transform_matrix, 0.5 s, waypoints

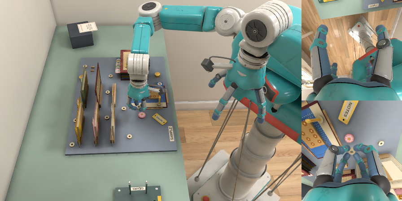R 373 -377 79, 0 0 -100, 98 -18 0, 16, tips 0 -14 123, 15 0 123, 0 15 123, -15 0 122. L 353 -36 397, 0 0 -100, 0 -100 0, 126, tips 0 73 123, 73 0 123, 0 -73 123, -73 0 123. Base. Camera 804 142 883, -45 -48 -75, -75 66 3
right matrix: 0.183 0.983 -0.003 0.373 0.983 -0.183 0.003 -0.377 0.003 -0.003 -1.000 0.079; gripper: 0.016; thumb: 0.000 -0.014 0.123; index: 0.015 0.000 0.123; middle: 0.000 0.015 0.123; ring: -0.015 0.000 0.122
left matrix: 1.000 0.000 -0.003 0.353 0.000 -1.000 -0.001 -0.036 -0.003 0.001 -1.000 0.397; gripper: 0.126; thumb: 0.000 0.073 0.123; index: 0.073 0.000 0.123; middle: 0.000 -0.073 0.123; ring: -0.073 0.000 0.123
base: 0.000 0.000 0.000

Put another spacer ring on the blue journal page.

right matrix: 0.141 0.990 -0.003 0.347 0.990 -0.141 0.004 -0.434 0.003 -0.003 -1.000 0.094; gripper: 0.013; index: 0.014 0.000 0.123; middle: 0.000 0.014 0.123; ring: -0.014 0.000 0.122
left matrix: 1.000 0.000 -0.001 0.352 0.000 -1.000 0.000 -0.036 -0.001 0.000 -1.000 0.396
